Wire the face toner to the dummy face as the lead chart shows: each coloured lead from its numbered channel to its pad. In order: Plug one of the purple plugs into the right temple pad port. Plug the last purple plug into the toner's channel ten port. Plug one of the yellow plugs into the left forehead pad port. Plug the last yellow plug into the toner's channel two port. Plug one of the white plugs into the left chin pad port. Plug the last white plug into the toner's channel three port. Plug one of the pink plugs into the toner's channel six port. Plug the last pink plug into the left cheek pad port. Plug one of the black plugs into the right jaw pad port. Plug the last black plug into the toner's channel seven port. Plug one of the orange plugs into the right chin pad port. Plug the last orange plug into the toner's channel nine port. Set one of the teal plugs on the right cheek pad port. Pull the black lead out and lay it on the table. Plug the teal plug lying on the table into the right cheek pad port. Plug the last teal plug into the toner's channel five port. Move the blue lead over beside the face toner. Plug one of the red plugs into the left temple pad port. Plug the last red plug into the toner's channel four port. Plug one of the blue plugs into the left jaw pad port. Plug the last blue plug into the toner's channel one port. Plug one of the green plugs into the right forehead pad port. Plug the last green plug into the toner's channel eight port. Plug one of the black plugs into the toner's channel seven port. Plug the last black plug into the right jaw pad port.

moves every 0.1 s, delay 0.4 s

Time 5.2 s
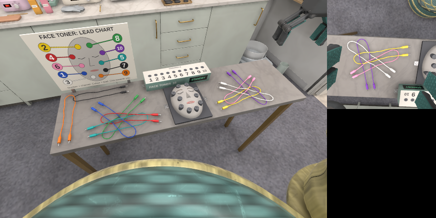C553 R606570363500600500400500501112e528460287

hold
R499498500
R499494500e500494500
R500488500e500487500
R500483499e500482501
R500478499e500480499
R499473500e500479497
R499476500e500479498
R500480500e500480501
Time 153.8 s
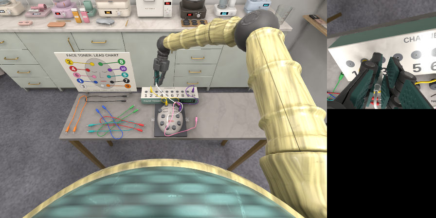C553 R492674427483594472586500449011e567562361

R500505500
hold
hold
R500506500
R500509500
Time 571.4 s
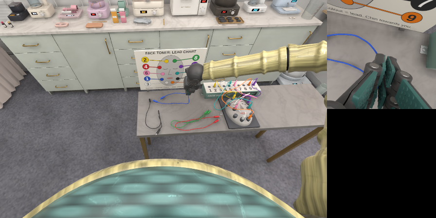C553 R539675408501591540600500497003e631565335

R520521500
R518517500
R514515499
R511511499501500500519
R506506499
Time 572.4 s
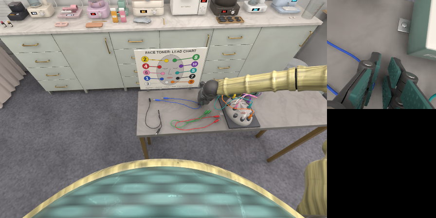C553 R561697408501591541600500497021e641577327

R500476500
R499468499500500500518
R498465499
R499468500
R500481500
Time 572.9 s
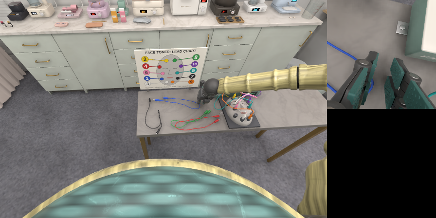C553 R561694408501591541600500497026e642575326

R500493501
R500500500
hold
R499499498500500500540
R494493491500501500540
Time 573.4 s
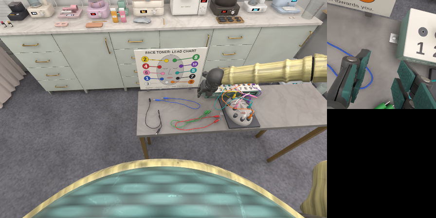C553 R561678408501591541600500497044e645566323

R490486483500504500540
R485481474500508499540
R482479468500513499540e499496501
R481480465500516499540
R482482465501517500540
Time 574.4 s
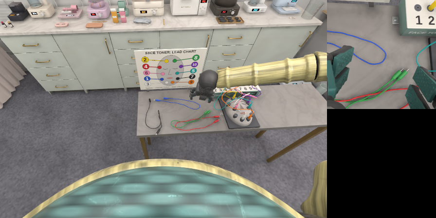C553 R551666388512590541595501469097e643563324

R481491467508514494500e466506528
R481495468506511495500
R483499471505508495500
R488506479503505497500
R493510489
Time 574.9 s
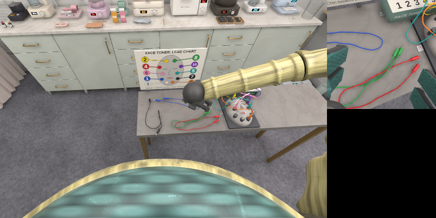C553 R541659370532582549583501445100e630563336

R497508495500501499500
hold
hold
hold
hold
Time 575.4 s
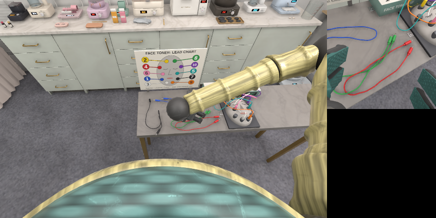C553 R535660359540577550577501436100e620567343

R511499506500502500460
R521499512502504499460
R526504514504508497460
R526511514505513495460
R523514514505515493479
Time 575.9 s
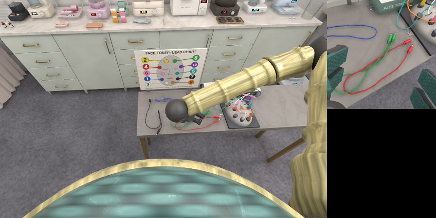C553 R535661359541576550577500436100e621568343

R521515513506515493500
R520515512506515493500
R521516511505516492500
R520517512504516492500e487512509
R519518512504515492500
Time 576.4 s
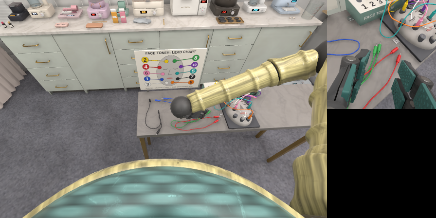C553 R547665366555570546564500423044e623570342

R519517512504515492500
R520517511503515492500
R520518512502515492500
R520519513502515492500
R522519513502512493500e460472520
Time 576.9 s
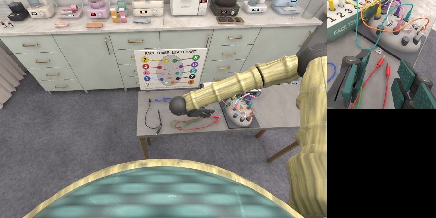C553 R560675373577556530536500407044e616580346

R522520512501508495500
R515515509e475481512
R511518500
R506508501
R502503500
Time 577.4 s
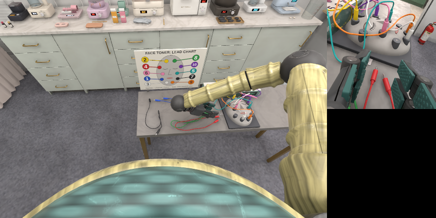C553 R570685379589544511513500401044e606581350

hold
hold
hold
hold
R504507499500500500482
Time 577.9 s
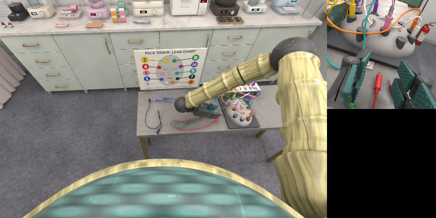C553 R576691381590542509509500400044e601577353

R507512498
R507513498
R505510498
R502506499
R500502500
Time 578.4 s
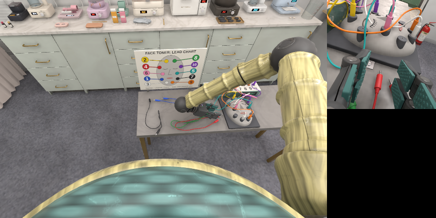C553 R577692381590542509509500400041e601578353

hold
R500500500500500500485
hold
hold
hold
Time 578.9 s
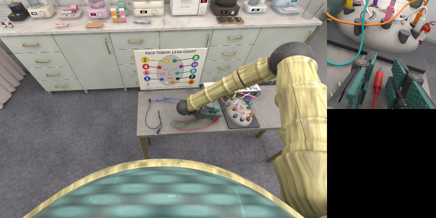C553 R579697381590542509509500400026e602581353

R499500499500500500497
R499503499
R500506500
R500506500
R500505500500500500490
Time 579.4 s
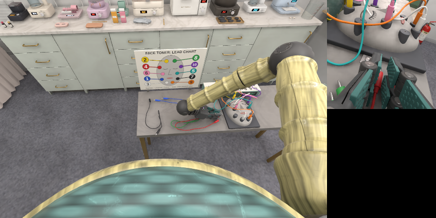C553 R580697381590542509509500400012e602581353

hold
hold
hold
R498493501499499501500
R494479503499497502500
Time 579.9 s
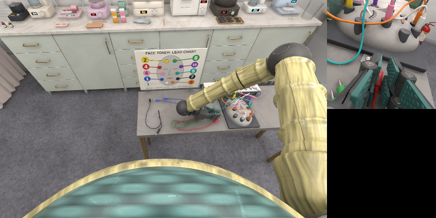C553 R579697381591541509509501400011e601582353

R489464507500495503500
R485455510500492504500
R482452515499489505500
R481454519498487507500
R481455521497487508500
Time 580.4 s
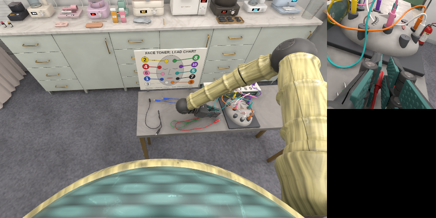C553 R577691381589543511513500401011e602578352

R480455521497487508500
R479454520497486508500
R478454519497486507500
R477453516496486507500
R477454512495486507500
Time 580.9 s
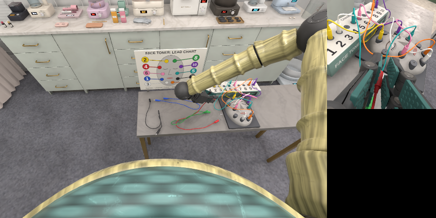C553 R568666391579555529534500406011e606556349

R477453508495486507500
R477453504495487507500
R478456502495488506500
R480461501496489505500
R483470501496491504500
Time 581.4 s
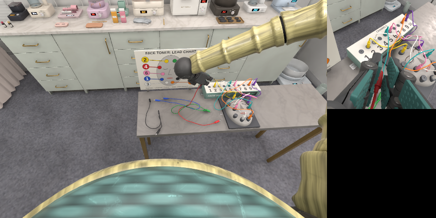C553 R556641400561567543558500418011e613537341

R488478500497494503500
R494488500499497502500
hold
hold
hold
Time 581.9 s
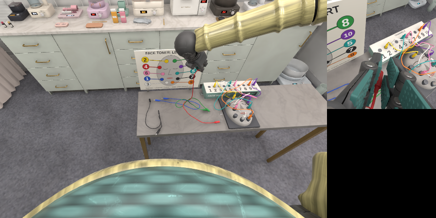C553 R544619401544576548574500432011e619524331

hold
R497488499500498500500
R495475499500495500500
R493462497500493500500
R491455496500491500500
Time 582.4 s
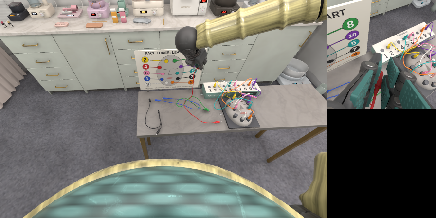C553 R544618401543577548574501433011e619523331

R490450496500490500500e510482481
R491449497499490500500
R491449497500490500500
R490449497500490500500
R490449496500490500500
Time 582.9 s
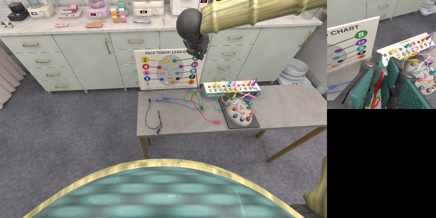C553 R540598400536576554583501444011e623514323

R490449497500490500500
R491454497500491500500e506490486
R493460498500492500500
R494468499500494500500
R495477498500496500500
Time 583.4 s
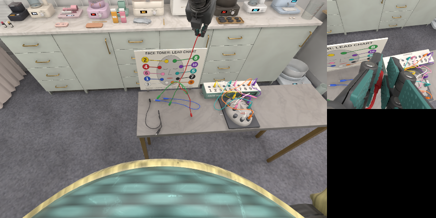C553 R535570398525577559592500461011e627505312

R497487499
R499495500500499500500
hold
hold
hold
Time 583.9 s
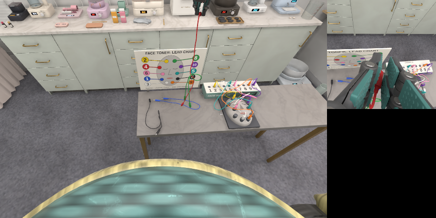C553 R532555397519577561596500471011e628501307

hold
hold
hold
hold
hold
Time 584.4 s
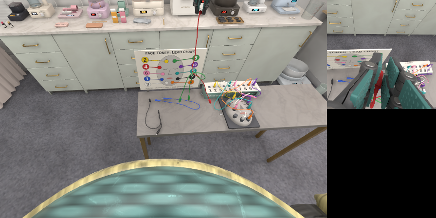C553 R532555397518577561596500471011e628502307

hold
hold
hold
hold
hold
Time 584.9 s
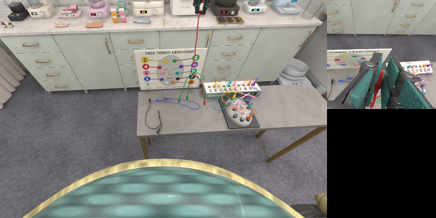C553 R532555397518577561596500471011e628502307

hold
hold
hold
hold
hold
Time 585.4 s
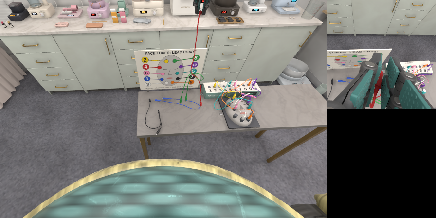C553 R532555397518577561596500471011e628502307

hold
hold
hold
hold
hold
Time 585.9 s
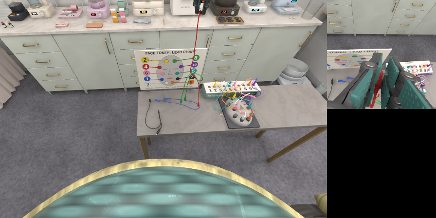C553 R532555397518577561596500471011e628502307

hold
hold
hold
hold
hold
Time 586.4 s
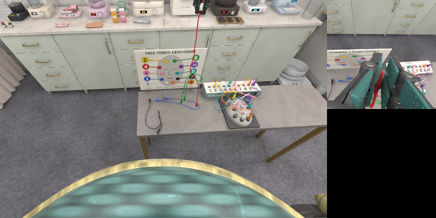C553 R532555397518577561596500471011e628502307

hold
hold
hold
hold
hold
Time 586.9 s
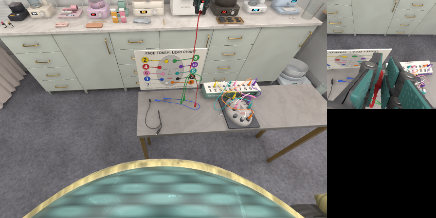C553 R532555397518577561596500471011e628502307

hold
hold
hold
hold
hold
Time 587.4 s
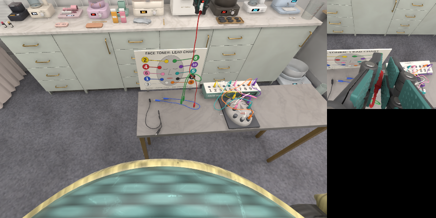C553 R532555397518577561596500471011e628502307

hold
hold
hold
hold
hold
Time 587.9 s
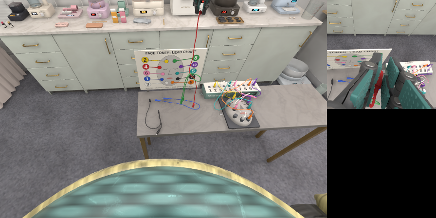C553 R532555397518577561596500471011e628502307

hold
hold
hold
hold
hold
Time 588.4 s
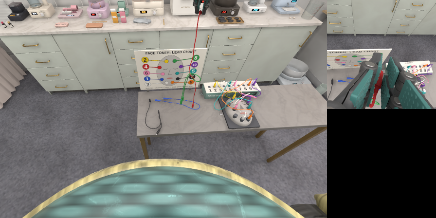C553 R532555397518577561596500471011e628502307

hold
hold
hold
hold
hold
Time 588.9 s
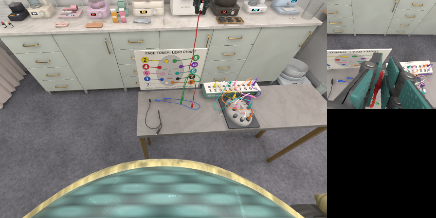C553 R532555397518577561596500471011e628502307

R475464504
R455440508
R466489505e473490513
R492547501e502516514
R513510501e511506497
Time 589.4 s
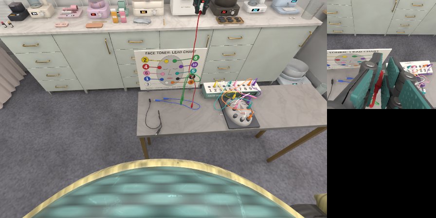C553 R529549398518577562596501471011e623499308

R521450500e508489482
R514481495e511500490
R506540494e513516505
R505510502e510505497
R511452505e505488483
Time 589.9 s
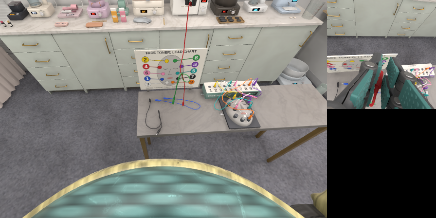C553 R525541399518577561596501471011e619495307

R516483496e509500491
R515539492e514517504
R512509501e510506496
R509445505e501486484
R504441497
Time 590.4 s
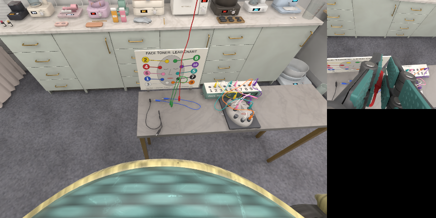C553 R532539399518577561596500471011e626497305

R500475493
R499498499
hold
hold
hold
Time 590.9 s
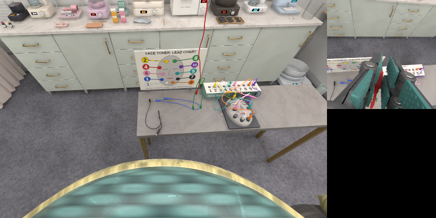C553 R536529398518577561596501471011e628496302

R498497495
R498498497
R499500500
hold
hold
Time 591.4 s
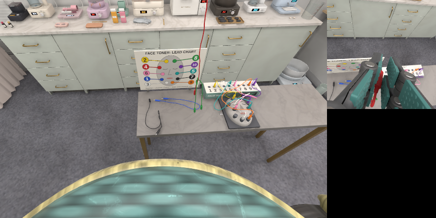C553 R536530398518577562596500471011e627495302

hold
hold
hold
hold
hold
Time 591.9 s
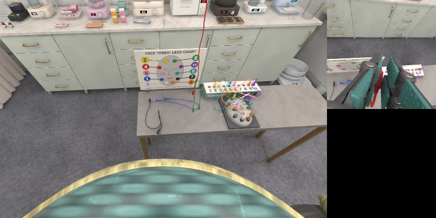C553 R536530398518577561596500471011e627495301

hold
hold
hold
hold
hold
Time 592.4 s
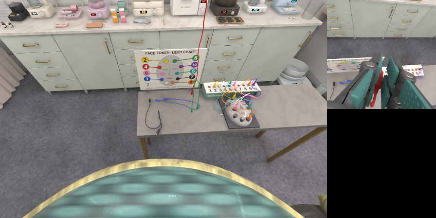C553 R536530398518577561596500471011e627495301

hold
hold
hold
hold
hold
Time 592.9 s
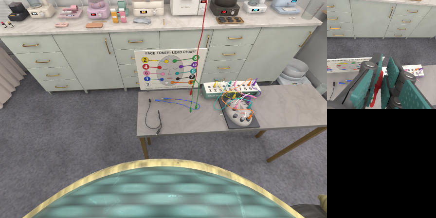C553 R536530398518577561596500471011e627495301

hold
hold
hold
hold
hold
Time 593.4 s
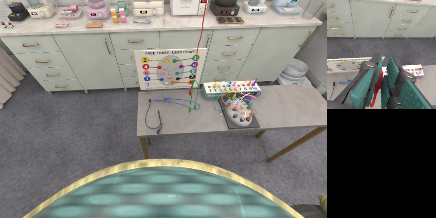C553 R536530398518577561596500471011e627495301

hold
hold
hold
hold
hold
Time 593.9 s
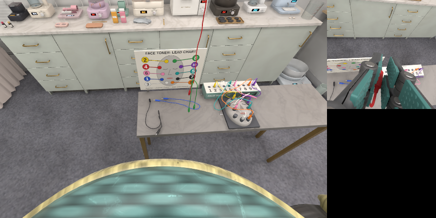C553 R536530398518577561596500471011e627495301

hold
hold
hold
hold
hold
